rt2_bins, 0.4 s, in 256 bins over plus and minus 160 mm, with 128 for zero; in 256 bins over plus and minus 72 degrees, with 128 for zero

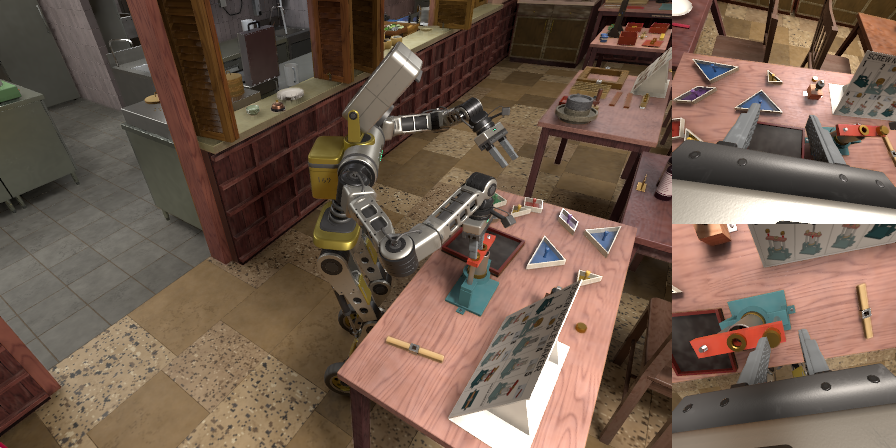R 413 -291 250, 8 -4 -100, -41 -91 0, 38. L 526 38 369, 63 -44 -64, -57 -82 1, 60. Base. Camera 223 -1200 1009, -18 78 -60, 98 19 -6

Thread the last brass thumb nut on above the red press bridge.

0 124 102 128 119 107 147 167 128 128 128 128 128 128 116 128 128 128
